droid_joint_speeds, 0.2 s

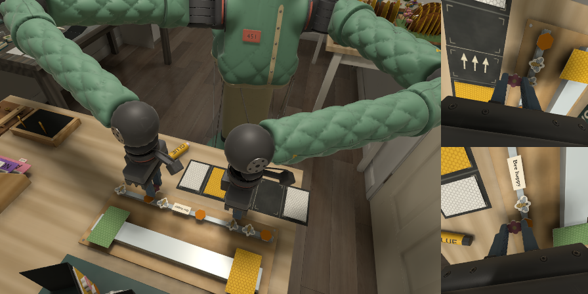R joints 112 55 -115 110 -82 79 -22, 739 -312 46, 1 0 -100, 96 -28 1, 24. L joints 94 17 -93 90 93 -88 -34, 791 -101 46, 0 0 -100, 96 -29 1, 24. Torso joints 543. Camera 1097 -153 585, -68 0 -73, -2 100 3

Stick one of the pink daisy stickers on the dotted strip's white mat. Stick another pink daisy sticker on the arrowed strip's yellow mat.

[-0.04, -0.24, 0.05, 0.12, 0.02, -0.06, 0.35, 0.88, 0.01, 0.39, -0.01, 0.43, -0.01, 0.00, 0.04, 0.88, 0.001]
